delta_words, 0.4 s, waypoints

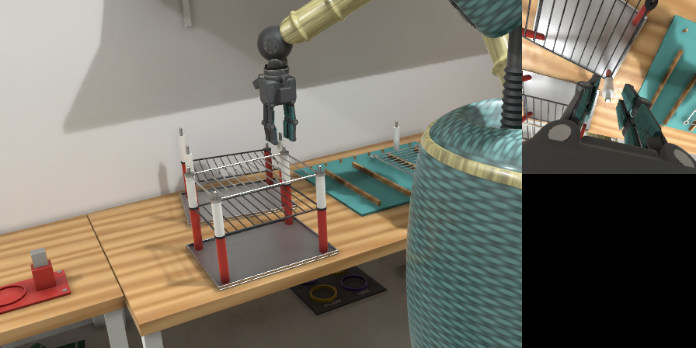R 15 445 1429, -1 100 0, 91 1 41, 39. Base. Camera 651, -3 36 93, 100 8 0

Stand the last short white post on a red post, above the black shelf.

R right 47 up 35 away 45 tipaway 0 B500500500
